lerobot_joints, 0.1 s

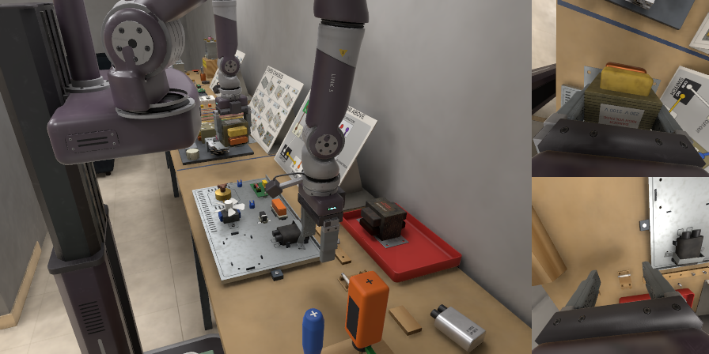R joints 21 48 30 109 -6 -7 -16, 326 -288 114, 0 1 -100, -1 100 1, 75. L joints 29 30 49 100 -32 0 -80, 309 326 139, 0 0 -100, 99 12 0, 91. Torso joints 920. Base. Camera 48 -836 568, 27 85 -45, 95 -32 -3
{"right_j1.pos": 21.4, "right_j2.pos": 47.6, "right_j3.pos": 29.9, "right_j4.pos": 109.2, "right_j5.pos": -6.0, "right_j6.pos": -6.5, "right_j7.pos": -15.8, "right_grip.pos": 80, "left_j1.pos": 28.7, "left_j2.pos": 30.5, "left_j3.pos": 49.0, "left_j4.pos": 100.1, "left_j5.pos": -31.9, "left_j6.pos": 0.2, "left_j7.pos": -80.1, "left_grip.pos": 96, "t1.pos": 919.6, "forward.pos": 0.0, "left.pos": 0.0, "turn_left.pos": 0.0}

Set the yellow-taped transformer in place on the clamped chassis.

{"right_j1.pos": 22.0, "right_j2.pos": 47.5, "right_j3.pos": 30.5, "right_j4.pos": 108.8, "right_j5.pos": -2.5, "right_j6.pos": -6.7, "right_j7.pos": -19.7, "right_grip.pos": 80, "left_j1.pos": 22.6, "left_j2.pos": 22.5, "left_j3.pos": 56.4, "left_j4.pos": 100.9, "left_j5.pos": -25.9, "left_j6.pos": 0.4, "left_j7.pos": -73.4, "left_grip.pos": 85, "t1.pos": 920.3, "forward.pos": 0.0, "left.pos": -0.1, "turn_left.pos": 0.0}
